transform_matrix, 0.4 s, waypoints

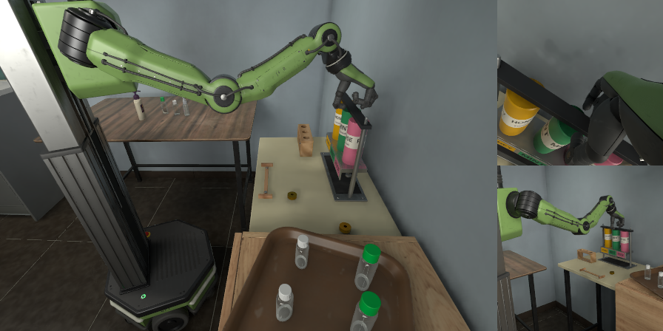R 722 -333 1014, -1 -1 -100, 92 -39 0, 24, tips 16 20 106, 17 74 107, 6 44 72, -10 41 63. Base. Camera 236 -906 1292, 23 81 -55, 95 -30 -6
matrix: 0.391 0.920 -0.008 0.722 0.920 -0.391 -0.011 -0.333 -0.013 -0.003 -1.000 1.014; gripper: 0.024; thumb: 0.016 0.020 0.106; index: 0.017 0.074 0.107; middle: 0.006 0.044 0.072; ring: -0.010 0.041 0.063
base: 0.000 0.000 0.000

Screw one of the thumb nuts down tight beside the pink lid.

matrix: 0.390 0.921 -0.007 0.722 0.921 -0.390 -0.008 -0.333 -0.010 -0.003 -1.000 1.055; middle: 0.006 0.044 0.073; ring: -0.010 0.041 0.066
